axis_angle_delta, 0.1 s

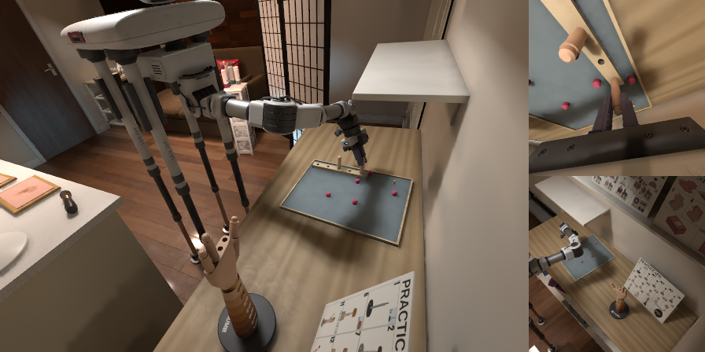R 735 325 84, 42 -6 -91, 13 99 0, 15. Base. Camera 1012 -512 680, -57 56 -60, 76 63 -14

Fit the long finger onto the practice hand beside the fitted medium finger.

position: 0.0 0.0 1.3; gripper: 0.0
base: 0.0 0.0 0.0
